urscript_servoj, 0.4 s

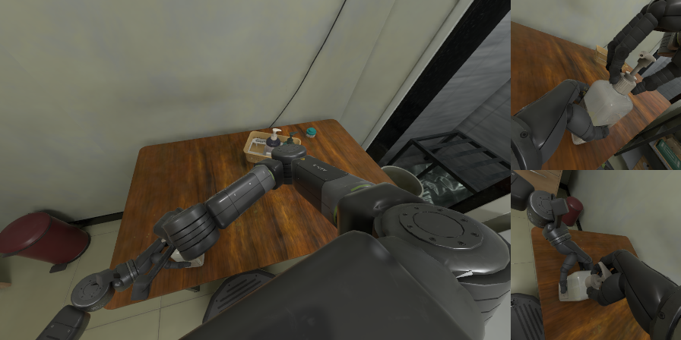R joints 62 12 -86 129 30 -97 73, 286 75 174, 0 0 -100, 85 53 0, 24, tips 15 27 124, 22 67 126, 4 66 125, -12 61 122, -27 63 109. L joints 2 49 -37 109 111 -36 -8, 289 77 80, -39 -82 -42, -90 43 0, 60, tips 15 -7 124, 21 -83 125, 4 -82 125, -12 -82 121, -28 -79 109. Torso joints 320. Base. Head -28 50. Camera 69 -35 656, 55 -30 -78, -47 -88 1
servoj([1.0908, 0.2106, -1.4959, 2.2512, 0.5170, -1.6883, 1.2747]) # right
rq_move(190) # right
set_thumb([0.015, 0.027, 0.124]) # right
set_index([0.022, 0.067, 0.126]) # right
set_middle([0.004, 0.066, 0.125]) # right
set_ring([-0.012, 0.061, 0.122]) # right
set_little([-0.027, 0.063, 0.109]) # right
servoj([0.0408, 0.8471, -0.6425, 1.8971, 1.9354, -0.6307, -0.1442]) # left
rq_move(95) # left
set_thumb([0.015, -0.007, 0.124]) # left
set_index([0.021, -0.083, 0.125]) # left
set_middle([0.004, -0.082, 0.125]) # left
set_ring([-0.012, -0.082, 0.121]) # left
set_little([-0.028, -0.079, 0.109]) # left
set_torso([0.320])
set_base([0.000, 0.000, 0.0000])
set_head([-0.4878, 0.8712])

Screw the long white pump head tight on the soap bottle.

servoj([1.0485, 0.1289, -1.4937, 2.2273, 0.4482, -1.8816, 1.4527]) # right
rq_move(184) # right
set_thumb([0.015, 0.025, 0.124]) # right
set_index([0.022, 0.068, 0.126]) # right
set_middle([0.004, 0.068, 0.125]) # right
set_ring([-0.012, 0.063, 0.122]) # right
set_little([-0.027, 0.065, 0.109]) # right
servoj([0.0406, 0.8463, -0.6426, 1.8961, 1.9346, -0.6296, -0.1435]) # left
rq_move(135) # left
set_thumb([0.013, -0.038, 0.119]) # left
set_index([0.021, -0.066, 0.123]) # left
set_middle([0.005, -0.073, 0.123]) # left
set_ring([-0.012, -0.077, 0.121]) # left
set_little([-0.027, -0.077, 0.109]) # left
set_base([0.000, 0.000, -0.0001])
